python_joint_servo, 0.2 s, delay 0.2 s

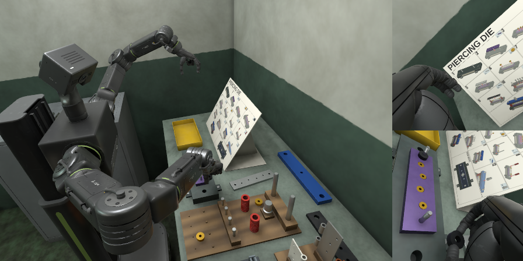R joints 117 57 -124 120 95 -37 4, 469 -151 75, 0 0 -100, 58 81 0, 9, tips 15 24 90, 15 53 92, 5 37 53, -8 35 47, -18 36 43. L joints 150 62 -121 98 -81 79 -148, 500 328 334, 0 0 -100, -100 0 0, 65, tips 13 0 104, 20 -78 105, 5 -78 105, -8 -34 56, -18 -33 50. Torso joints 610. Base. Camera 357 -743 680, 11 83 -54, 98 -19 -9
right.servo_j([2.043, 1.003, -2.167, 2.088, 1.651, -0.645, 0.068])
right.gripper.move(0.009)
right.move_thumb(0.015, 0.024, 0.090)
right.move_index(0.015, 0.053, 0.092)
right.move_middle(0.005, 0.037, 0.053)
right.move_ring(-0.008, 0.035, 0.047)
right.move_little(-0.018, 0.036, 0.043)
left.servo_j([2.626, 1.086, -2.106, 1.718, -1.406, 1.379, -2.578])
left.gripper.move(0.065)
left.move_thumb(0.013, 0.000, 0.104)
left.move_index(0.020, -0.078, 0.105)
left.move_middle(0.005, -0.078, 0.105)
left.move_ring(-0.008, -0.034, 0.056)
left.move_little(-0.018, -0.033, 0.050)
torso.move(0.610)
base.move(0.000, 0.000, 0.000)

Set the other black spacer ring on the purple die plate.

right.servo_j([2.030, 0.927, -2.103, 2.275, 1.150, -0.818, 0.935])
right.gripper.move(0.000)
right.move_thumb(0.014, 0.030, 0.088)
right.move_index(0.016, 0.045, 0.088)
right.move_ring(-0.008, 0.035, 0.048)
left.servo_j([2.626, 1.087, -2.107, 1.719, -1.407, 1.378, -2.578])
left.move_index(0.020, -0.079, 0.105)
left.move_ring(-0.009, -0.034, 0.055)
left.move_little(-0.017, -0.033, 0.049)
